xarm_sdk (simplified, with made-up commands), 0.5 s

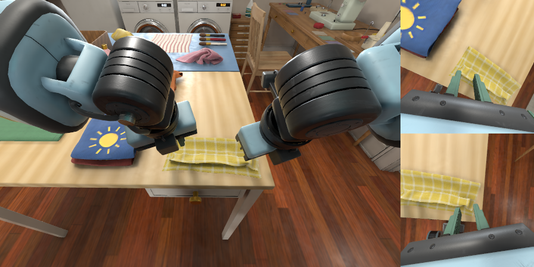R 444 -120 881, 36 -2 -93, 29 -95 14, 29. L 461 68 880, 35 -2 -94, 29 -95 13, 29. Base. Camera 233 1 1171, 67 1 -74, 2 -100 0
right.set_servo_cartesian([444.3, -119.7, 881.5, 171.7, -19.6, 20.1])
right.set_gripper_position(224)
left.set_servo_cartesian([461.5, 67.7, 879.9, 172.1, -19.1, 19.7])
left.set_gripper_position(221)
base.move(0.0, 0.0, 0.0)

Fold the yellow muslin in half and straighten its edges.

right.set_servo_cartesian([460.8, -126.9, 881.2, 170.1, -9.7, 38.8])
right.set_gripper_position(154)
left.set_servo_cartesian([476.6, 76.7, 878.0, 170.9, -9.3, 38.5])
left.set_gripper_position(151)
base.move(0.0, 0.1, 0.0)
